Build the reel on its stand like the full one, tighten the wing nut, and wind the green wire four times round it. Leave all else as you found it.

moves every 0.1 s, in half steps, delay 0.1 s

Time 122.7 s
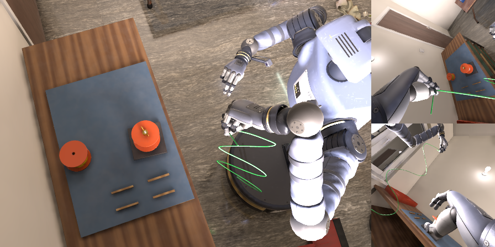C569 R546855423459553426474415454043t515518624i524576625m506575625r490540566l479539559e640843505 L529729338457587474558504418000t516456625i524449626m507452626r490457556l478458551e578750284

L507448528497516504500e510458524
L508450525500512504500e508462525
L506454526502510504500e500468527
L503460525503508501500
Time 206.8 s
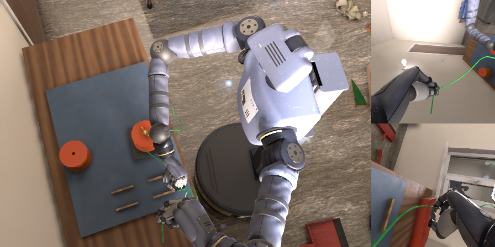C569 R494858327471556422594500465000t517541606i519550608m506545563r490543556l478542551e482818449 L491716281423564504517526405000t516456625i524448626m507452626r490457556l478458551e549764260

R570512575487480504500 L522534545
R560514582484482504500 L518536549
R553514590484484504500 L513536554
R544514594484484504500 L511538559
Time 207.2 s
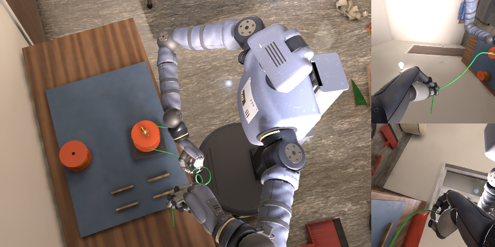C569 R509861345481545413598500478000t517541606i520550608m506545563r490543556l478542551e490827468 L495724292423564504517527405000t516456625i524448626m507452626r490457556l478458551e554772256

R533514598483484502500 L508540561501500497500
R523512600482486500500 L503538561503498496500
R511506604482490500500 L500532563503498496500
R500500605485492501500 L495526563503500496500e502502499
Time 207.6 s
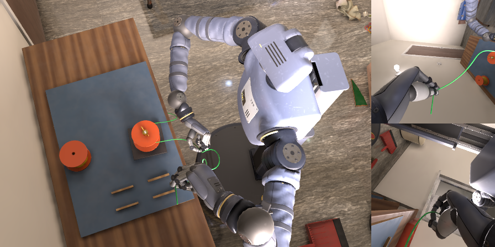C569 R515863367489533406599499488000t517541606i520550608m506545563r490543556l478542551e506833490 L496732305424565504519527406000t516456625i524448626m507452626r490457556l478458551e557776255

R486498603485492501500 L491522563504500498500
R474498600486494498500 L488522562
R461500597487498497500 L483522560502498499500
R450500592487502497500 L478520555503498496500
